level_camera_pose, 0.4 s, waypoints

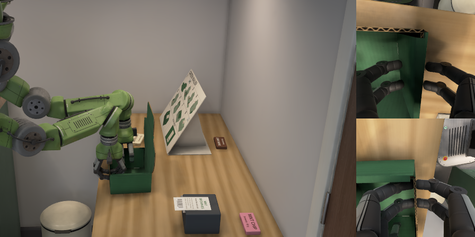R -215 814 1442, -2 99 11, -98 0 -17, 0, tips 19 -8 130, 18 6 131, -18 7 131, -18 -8 131. L -173 833 1617, 7 100 1, -19 0 98, 36, tips 18 23 130, 18 -30 134, -18 -27 130, -18 21 129. Base. Camera 861, 2 37 93, 100 -4 0
R446703611498599511402500483000t500500500i500500500m500500500r500500500 L457708654507600501481500598036t500500500i500500500m500500500r500500500 B500500500

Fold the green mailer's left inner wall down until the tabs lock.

R446703610498599511401500483000t500514490i500475478m499475479r499525482 L457708654507600501481500598028t500496499i500504495m500506499r500497499
